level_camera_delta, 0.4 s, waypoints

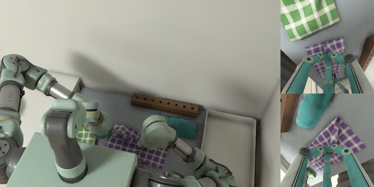R 41 1147 724, -7 93 37, -10 36 -93, 0, tips 0 -8 142, 7 0 142, -8 4 143. L -118 1148 763, 27 94 20, -7 -18 98, 0, tips 0 9 144, 1 -4 142, -8 0 143. Camera 1205, 0 76 65, 100 0 0

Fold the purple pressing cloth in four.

R490510466493502500515t500515491i477490482m524487481 L494512478502503503518t500480487i480515481m526511480
